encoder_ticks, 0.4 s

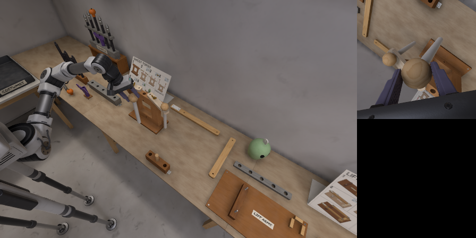R joints -43 105 60 107 76 91 65, 701 -157 436, 28 -29 -91, -63 66 -41, 49. Torso joints 675. Base. Camera 338 -689 1050, 51 33 -79, 59 -81 5
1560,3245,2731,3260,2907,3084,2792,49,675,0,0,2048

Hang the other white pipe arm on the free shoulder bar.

1505,3311,2697,3099,2897,3158,2819,39,675,0,0,2048
